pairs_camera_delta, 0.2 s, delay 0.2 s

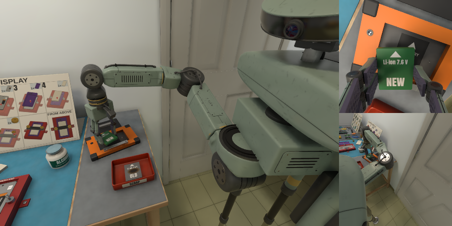R -260 88 667, -1 85 52, 63 -40 67, 55. Base. Camera 495, 1 -85 -52

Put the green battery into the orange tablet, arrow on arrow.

position x=+9 y=-4 z=+31 rotation rx=-0.1 ry=+15.5 rz=+9.2 grip=-11 | base forward=+0 left=+0 turn_left=+0.0
